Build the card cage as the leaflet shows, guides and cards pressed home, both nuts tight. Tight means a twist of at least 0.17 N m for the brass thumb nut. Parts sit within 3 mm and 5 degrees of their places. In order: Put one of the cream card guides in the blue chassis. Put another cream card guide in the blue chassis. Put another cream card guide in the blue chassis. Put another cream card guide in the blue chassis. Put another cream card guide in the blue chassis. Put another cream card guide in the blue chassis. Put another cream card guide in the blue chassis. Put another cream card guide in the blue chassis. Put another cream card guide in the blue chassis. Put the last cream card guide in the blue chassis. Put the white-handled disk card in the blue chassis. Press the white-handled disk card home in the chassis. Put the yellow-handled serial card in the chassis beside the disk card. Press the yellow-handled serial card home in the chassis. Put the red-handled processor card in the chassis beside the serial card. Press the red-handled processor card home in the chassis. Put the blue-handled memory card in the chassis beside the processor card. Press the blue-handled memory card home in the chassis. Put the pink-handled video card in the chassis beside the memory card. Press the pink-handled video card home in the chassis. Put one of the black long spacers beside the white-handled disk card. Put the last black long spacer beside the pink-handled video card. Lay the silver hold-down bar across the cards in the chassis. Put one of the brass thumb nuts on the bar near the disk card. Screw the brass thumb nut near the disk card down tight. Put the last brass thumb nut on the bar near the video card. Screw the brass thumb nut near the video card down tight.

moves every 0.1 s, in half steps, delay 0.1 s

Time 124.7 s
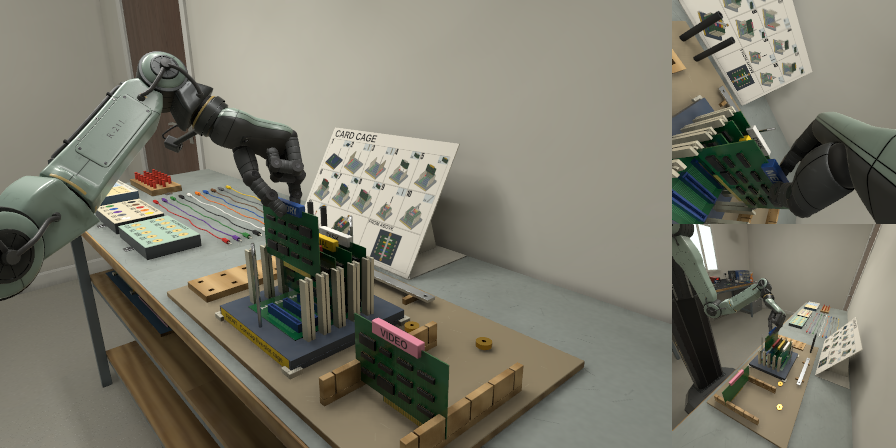C518 R479556443537583457582492556000t520543648i522568650m508555576r486552567e401546377

R500564500
R500550500t502515495i501486495
R498530499502498501500
R500514500
R500504500
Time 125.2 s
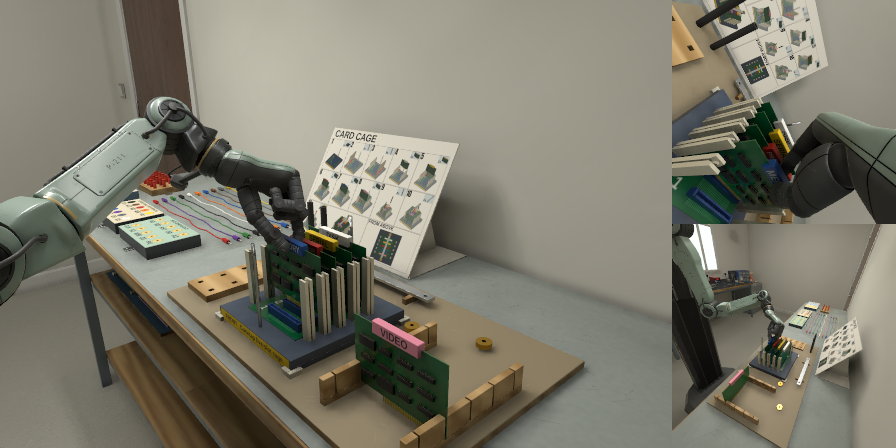C518 R479570442537582457583492556000t520543648i522568650m508554576r486552567e399547372

hold
hold
Rt502511497i502489497
R500500500t501504499i501496499
R498498499t500499500i500500499
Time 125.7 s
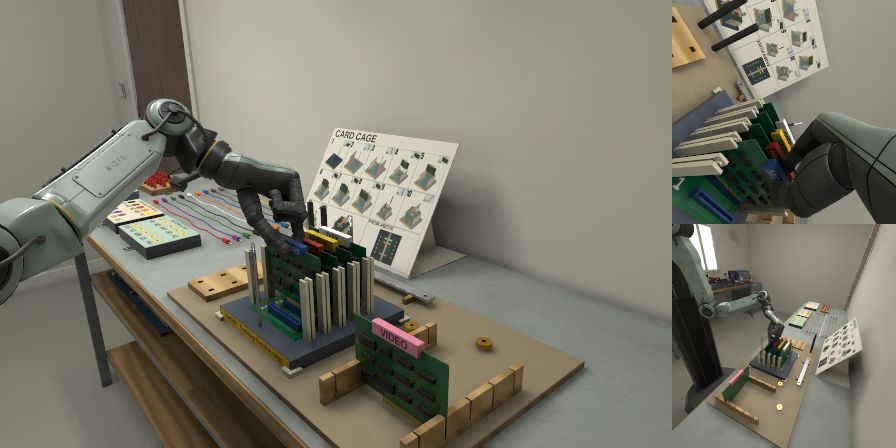C518 R478571442537582457582491556000t519542648i522569651m508554576r486552567e398547372

R497498498i500501500
R498494499t500499500
R498488499i500501500
R498478499t500498500i499502500
R500474500t500498500i499502499
